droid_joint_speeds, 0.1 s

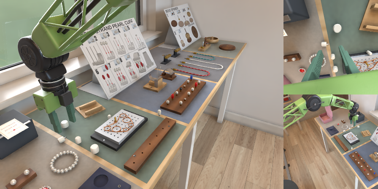R joints -5 74 49 0 57 0, 1145 86 54, 0 0 -100, 8 -100 0, 48. Torso joints 741. Camera 673 360 446, 48 -72 -50, -84 -54 -2

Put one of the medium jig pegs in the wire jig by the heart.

[-0.01, -0.02, 0.04, 0.00, -0.03, 0.46, 0.54, 0.001]
